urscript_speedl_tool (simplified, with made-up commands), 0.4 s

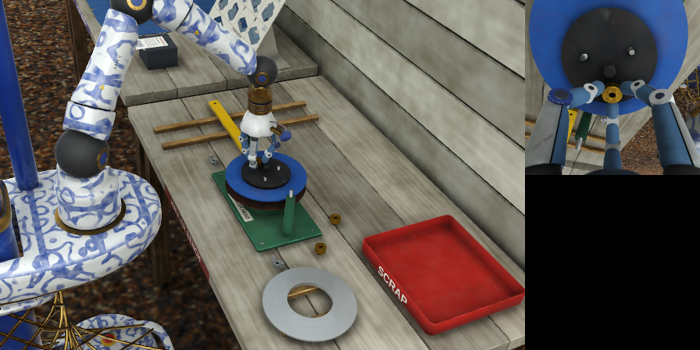R 39 929 1283, 0 100 0, -96 0 -29, 25, tips 0 -21 147, 17 10 148, -18 11 147. Base. Camera 1063, 4 61 79, 100 -6 0

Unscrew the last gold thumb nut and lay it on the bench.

speedl(in_tool([-0.001, 0.000, 0.001, 0.00, 0.00, -1.10]), a=5)
rq_move(242)
set_thumb([0.000, 0.041, -0.015])
set_index([-0.036, -0.021, -0.025])
set_middle([0.034, -0.021, -0.022])
set_base([0.000, 0.000, 0.000])
